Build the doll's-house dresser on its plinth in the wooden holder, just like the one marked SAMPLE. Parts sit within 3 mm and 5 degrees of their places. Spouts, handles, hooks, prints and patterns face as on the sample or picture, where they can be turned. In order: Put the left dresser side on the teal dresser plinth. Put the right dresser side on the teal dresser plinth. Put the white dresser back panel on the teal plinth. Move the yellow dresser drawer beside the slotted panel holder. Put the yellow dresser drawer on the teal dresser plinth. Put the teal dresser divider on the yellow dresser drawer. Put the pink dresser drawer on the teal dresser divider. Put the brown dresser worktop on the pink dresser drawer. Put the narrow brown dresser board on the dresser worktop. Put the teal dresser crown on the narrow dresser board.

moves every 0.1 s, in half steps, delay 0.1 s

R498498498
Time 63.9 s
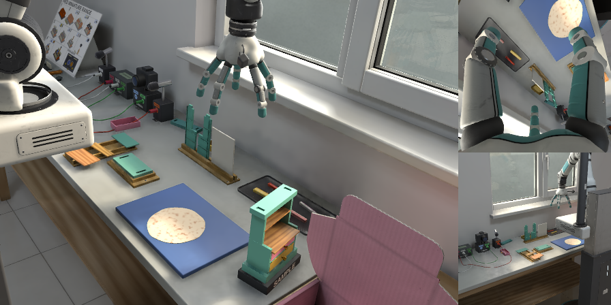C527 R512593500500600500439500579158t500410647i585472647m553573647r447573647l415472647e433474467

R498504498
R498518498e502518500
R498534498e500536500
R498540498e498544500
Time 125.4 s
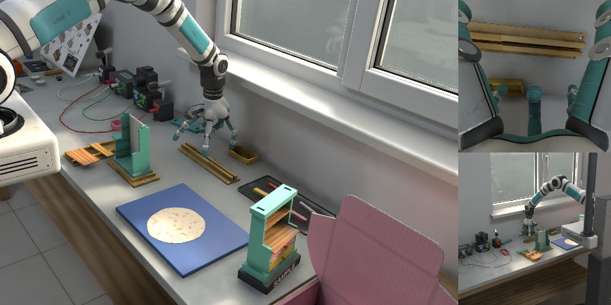C527 R498657572505600505516494599132t500383628i611464630m549567651r513483594l439480647e444531507

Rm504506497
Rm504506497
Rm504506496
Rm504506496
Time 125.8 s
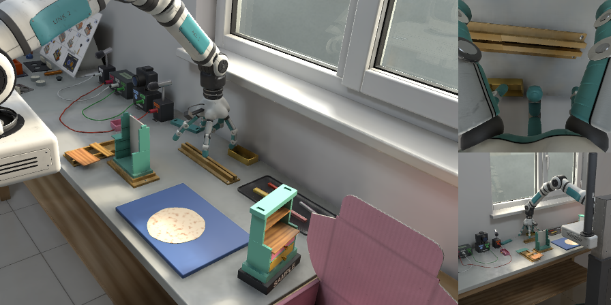C527 R498657572505600505516494599138t500383628i611464630m554574648r513483594l439480647e444531507

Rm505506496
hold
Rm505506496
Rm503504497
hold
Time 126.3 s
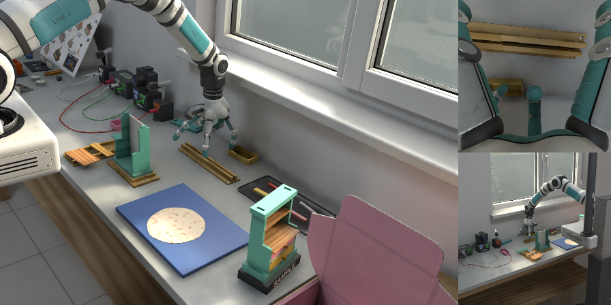C527 R498657572505600505516494599142t500383628i611464630m558580644r513483594l439480647e444531507

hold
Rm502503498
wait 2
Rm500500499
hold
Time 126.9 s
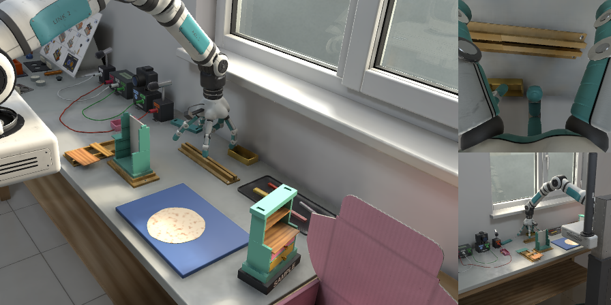C527 R498657572505600505516494599144t500383628i611464630m560582642r513483594l439480647e444531507

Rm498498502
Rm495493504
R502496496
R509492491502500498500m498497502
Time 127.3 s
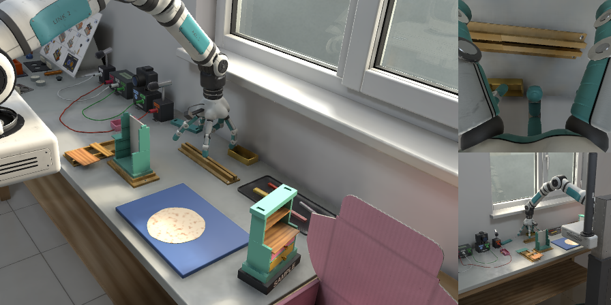C527 R499657572505600505516494599139t500383628i611464630m555576646r513483594l439480647e444531507

R519486483504500496500m498497501
R536484472507502492500
R547484463509502491500m499498500
R551484459511500491500m498497501
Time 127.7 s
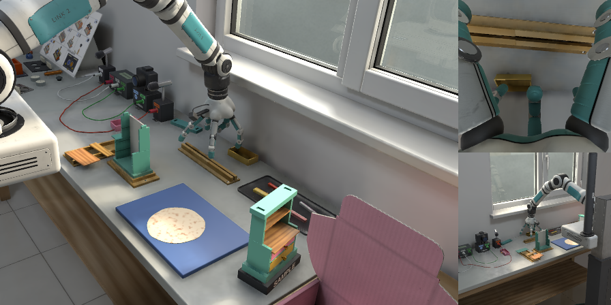C527 R506654567510599509516489598137t500383628i611464630m553573647r513483594l439480647e446527503

R547486461509500491500m497496501
R534494470506502494500m497496501
R521498481504502496500m497496501
R511500491m497496501
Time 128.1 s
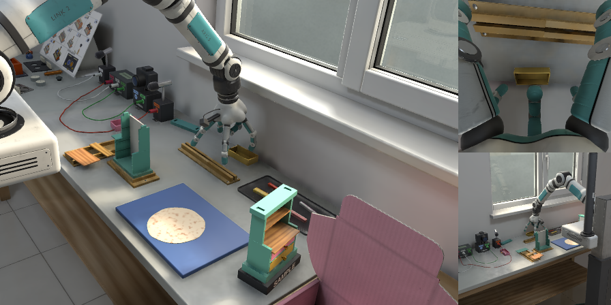C527 R514653561514598514516483597133t500383628i611464630m550569648r513483594l439480647e448525499

Rm497496500
Rm497496500
Rm497496500
Rt500501502i495502504m497496500
Rt500515512i486505511m496495500
